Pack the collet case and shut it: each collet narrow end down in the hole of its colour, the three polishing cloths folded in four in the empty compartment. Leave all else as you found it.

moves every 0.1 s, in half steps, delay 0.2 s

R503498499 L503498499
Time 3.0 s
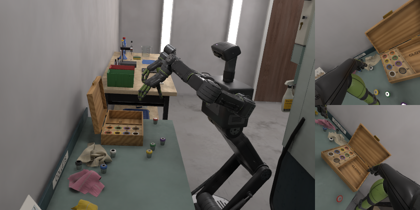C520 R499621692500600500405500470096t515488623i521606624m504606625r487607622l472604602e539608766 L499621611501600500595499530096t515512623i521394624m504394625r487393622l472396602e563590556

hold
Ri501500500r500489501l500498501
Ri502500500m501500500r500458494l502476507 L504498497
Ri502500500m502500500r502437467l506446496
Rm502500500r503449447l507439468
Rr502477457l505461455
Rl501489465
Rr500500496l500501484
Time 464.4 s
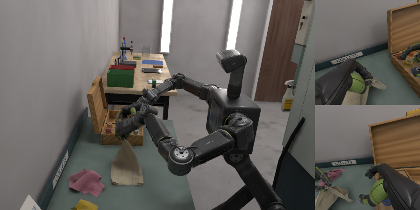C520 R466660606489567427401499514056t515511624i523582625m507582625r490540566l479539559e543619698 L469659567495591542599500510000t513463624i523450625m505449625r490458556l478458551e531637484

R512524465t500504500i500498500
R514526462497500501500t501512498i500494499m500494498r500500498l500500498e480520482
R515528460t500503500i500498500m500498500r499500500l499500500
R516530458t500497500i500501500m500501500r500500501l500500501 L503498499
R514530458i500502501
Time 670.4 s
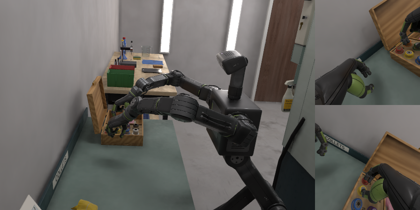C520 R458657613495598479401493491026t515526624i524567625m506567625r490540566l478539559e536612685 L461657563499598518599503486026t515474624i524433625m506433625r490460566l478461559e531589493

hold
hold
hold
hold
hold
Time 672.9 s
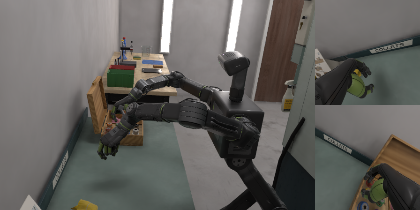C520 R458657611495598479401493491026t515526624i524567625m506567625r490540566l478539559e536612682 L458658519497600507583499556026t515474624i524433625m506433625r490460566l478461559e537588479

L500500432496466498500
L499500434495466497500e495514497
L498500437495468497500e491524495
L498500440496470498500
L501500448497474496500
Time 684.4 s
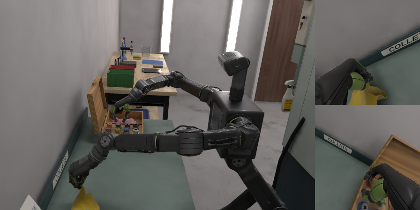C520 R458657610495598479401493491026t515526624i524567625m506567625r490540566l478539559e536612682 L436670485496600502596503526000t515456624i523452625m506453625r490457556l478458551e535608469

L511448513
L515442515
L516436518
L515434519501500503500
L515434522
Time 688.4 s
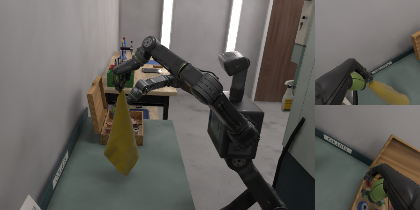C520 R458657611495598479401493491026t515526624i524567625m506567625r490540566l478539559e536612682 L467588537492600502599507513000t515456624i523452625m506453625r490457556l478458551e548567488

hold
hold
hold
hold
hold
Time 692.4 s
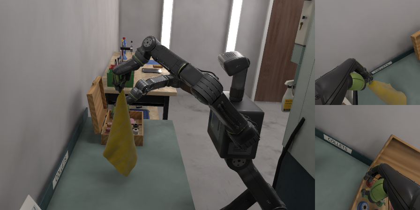C520 R458657611495598479401493491026t515526624i524567625m506567625r490540566l478539559e536612682 L467588537492600502599507513000t515456624i523452625m506453625r490457556l478458551e548567488

hold
hold
hold
R501496494 L505498498500494500500
R500496487503502499500 L508500498500488500500
R498496483 L509500496500484500500
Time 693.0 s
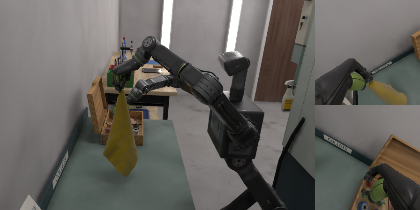C520 R458657611495598479401493491026t515526624i524567625m506567625r490540566l478539559e536612681 L467588537493600502599507513000t515456624i523452625m506453625r490457556l478458551e548567489

R496498482504502500500 L509498496500482500500
R497498480504502500500 L511498497500480500500
R498496478504502500500 L511500497500478500500
R496496478504502500500 L512500495500476500500t504470484
R496498478505502498500 L512498495500474500500
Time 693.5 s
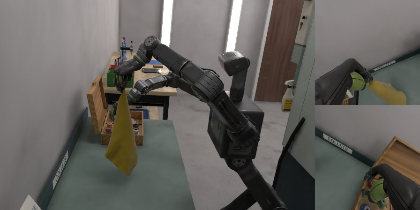C520 R457657606495598482400494493026t515526624i524567625m506567625r490540566l478539559e532611677 L469589537492600501595507530000t515455624i523452625m506453625r490457556l478458551e549565491

R496498478 L511500497500474500500
R496496478503502499500 L511500497500474500500
R496498478504504500500 L513500498500476500500
R496498478504504500500 L513500498500478500500
R497498480504502497500 L510500494500478500500
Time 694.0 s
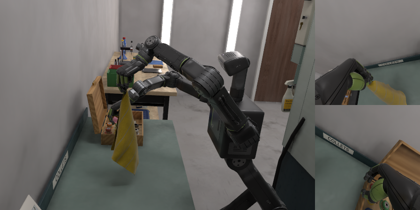C520 R455657600496599486400495495026t515526624i524567625m506567625r490540566l478539559e527609671 L471589536492600499585507552000t515455624i524451625m506454625r490457556l478458551e549562496

R497496480503500499500 L509498496500480500500
R498496483503502499500 L510498499500484500500
R500498487503502499500 L508500498500486500500
R500498491 L505506496500490500500
R499498490503500499500 L498512495
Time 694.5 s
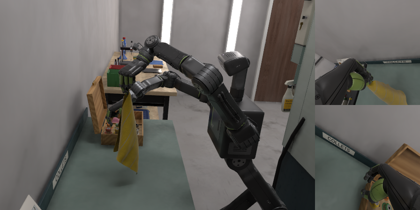C520 R454657596497599489400497497026t515526624i524567625m506567625r490540566l478539559e524608666 L473590535492600497574507566000t515455624i524451625m506454625r490457556l478458551e549561500

R499498490504502500500 L494518494500498500500
R498498487504502500500 L492522493500496500500
R499498486504502497500 L490526490
R500498484504502497500 L486530488500496500500
R498498483 L483530489
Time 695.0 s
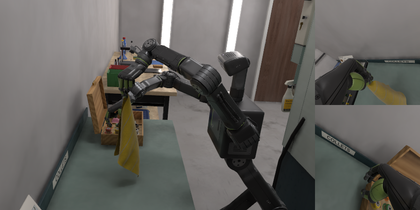C520 R453657593498600492400498498026t515526624i524567625m506567625r490540566l478539559e522607662 L471594534493600497571507570000t515455624i524451625m506454625r490457556l478458551e547563500

R499498486504500500500 L482528488e489510499
R499498488 L480526487
R499498488503502499500 L480524487
R498498487 L480524487
R498498487502502501500 L479526489
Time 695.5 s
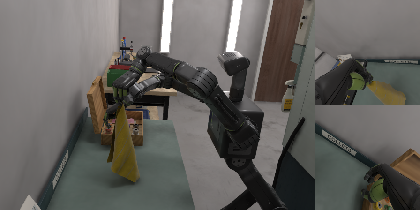C520 R452657590499600495400499498026t515526624i524567625m506567625r490540566l478539559e520607658 L466602531493600497570507571000t515455624i524451625m506454625r490457556l478458551e545566499

R498498487 L478524486
R499496488503500499500 L478526486
R500496487503500499500 L480524487
R500498487503502499500 L480526487
R499498488503502499500 L480524487
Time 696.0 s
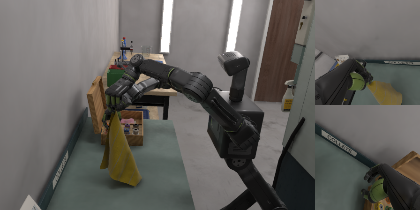C520 R451657586500600497400500500026t515526624i524567625m506567625r490540566l478539559e519606653 L459610528493600497570507571000t515455624i524451625m506454625r490457556l478458551e540571498

R498498487503502499500 L479524489
R499498490 L481522490
R500498491502500501500 L484520491
R499498493 L490514493
R501496494502500501500 L494508494
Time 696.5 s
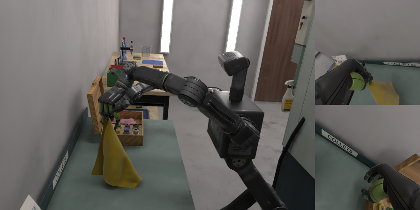C520 R450657583500600499400500501026t515526624i524567625m506567625r490540566l478539559e517606649 L452618525493600497570507571000t515455624i524451625m506454625r490457556l478458551e537575498

L497504496
R503498499
hold
hold
hold
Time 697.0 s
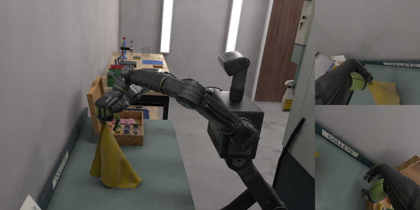C520 R449657582500600500400500501026t515526624i524567625m506567625r490540566l478539559e517606648 L451620524493600497570507571000t515455624i524451625m506454625r490457556l478458551e536576498

hold
L502498501
R504498502 L504498502
L504498502
hold
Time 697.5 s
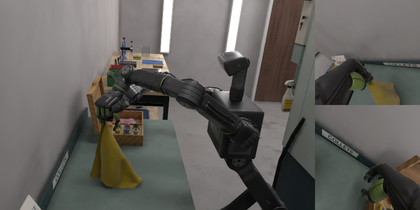C520 R449657582500600500400500501026t515526624i524567625m506567625r490540566l478539559e517606648 L451620524493600497570507571000t515455624i524451625m506454625r490457556l478458551e536576498

hold
hold
hold
hold
hold
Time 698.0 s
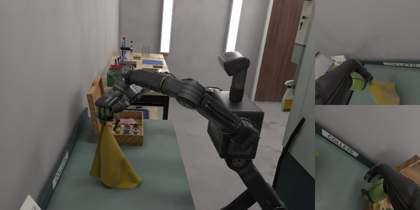C520 R449657583500600500400500501026t515526624i524567625m506567625r490540566l478539559e517606648 L451620524493600497570507571000t515455624i524451625m506454625r490457556l478458551e536576498

hold
hold
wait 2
L504496502
L505496503 B501501500
L510498507 B503503500
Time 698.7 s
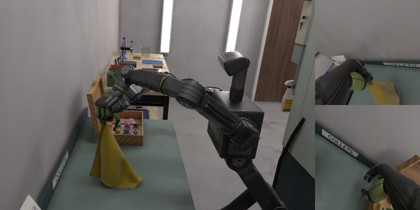C520 R449657583500600500400500501026t515526624i524567625m506567625r490540566l478539559e517606648 L451620524493600497570507571000t515455624i524451625m506454625r490457556l478458551e536576498

L513498509 B506505500
L515500510 B508506500
L516500513 B509507500
L520498518 B510509500
L525496521 B511510499
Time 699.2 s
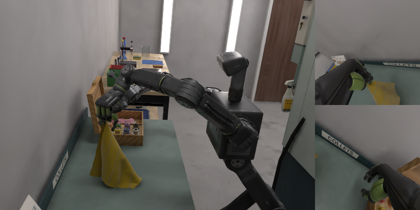C520 R446657580500600500400500501026t515526624i524567625m506567625r490540566l478539559e514606645 L451620524493600497570507571000t515455624i524451625m506454625r490457556l478458551e534575496

L526496519 B511510499
L524498520 B511509500
L523498521 B511509500
L521498520 B510508500
L518498517 B509508500
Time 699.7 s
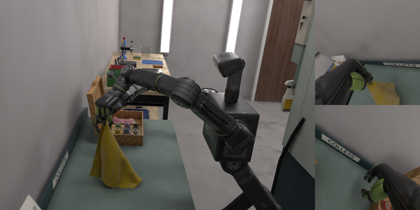C520 R441657574500600500400500501026t515526624i524567625m506567625r490540566l478539559e508606640 L451620524493600497570507571000t515455624i524451625m506454625r490457556l478458551e529573491

L517496514 B508507500
L515496510 B506505499
L511498506 B504503500
L506498506
hold
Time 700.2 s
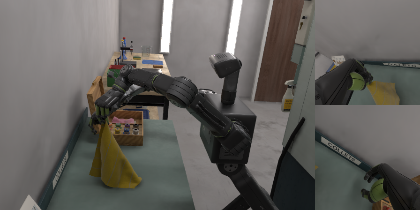C520 R437657571500600500400500501026t515526624i524567625m506567625r490540566l478539559e505606636 L450620524493600497570507571000t515455624i524451625m506454625r490457556l478458551e527571488

hold
hold
hold
hold
hold
